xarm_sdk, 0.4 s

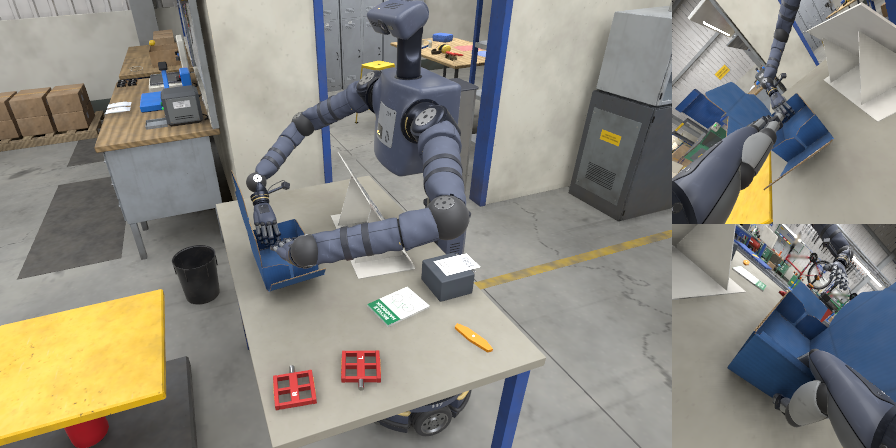R 498 -109 846, -1 20 -98, -2 98 20, 3, tips 18 40 122, 28 57 124, 5 59 124, -12 61 120, -27 62 109. L 479 290 987, 2 -24 -97, -7 97 -24, 29, tips 55 -104 74, 26 -143 97, 4 -153 102, -18 -145 97, -40 -122 85. Base. Camera 634 1272 1720, -22 -83 -51, -96 28 -5
right.set_servo_cartesian([498.3, -108.5, 846.0, 168.3, -0.2, -178.8])
right.set_gripper_position(26)
right.move_thumb(17.7, 39.9, 122.3)
right.move_index(28.4, 57.0, 124.2)
right.move_middle(4.5, 58.7, 124.0)
right.move_ring(-12.3, 60.7, 120.2)
right.move_little(-26.9, 61.7, 109.2)
left.set_servo_cartesian([478.6, 289.6, 987.0, -165.9, 0.2, -175.8])
left.set_gripper_position(261)
left.move_thumb(55.2, -103.9, 74.2)
left.move_index(26.2, -143.3, 97.2)
left.move_middle(4.3, -153.4, 102.0)
left.move_ring(-17.9, -145.0, 97.4)
left.move_little(-39.7, -122.4, 85.4)
base.move(0.0, 0.0, 0.0)

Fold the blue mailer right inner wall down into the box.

right.set_servo_cartesian([494.2, -108.8, 848.1, 168.1, -0.3, -178.8])
right.set_gripper_position(3)
right.move_thumb(17.8, 72.9, 103.3)
right.move_index(19.6, 34.5, 112.9)
right.move_middle(4.4, 46.7, 118.0)
right.move_ring(-11.9, 56.7, 119.9)
right.move_little(-24.9, 58.9, 108.5)
left.set_servo_cartesian([477.3, 288.5, 987.7, -165.9, 0.2, -175.8])
left.set_gripper_position(257)
left.move_thumb(55.1, -103.8, 74.3)
left.move_index(26.3, -143.4, 97.1)
left.move_middle(4.4, -153.4, 102.0)
left.move_ring(-17.9, -144.6, 97.1)
left.move_little(-39.9, -122.0, 85.8)
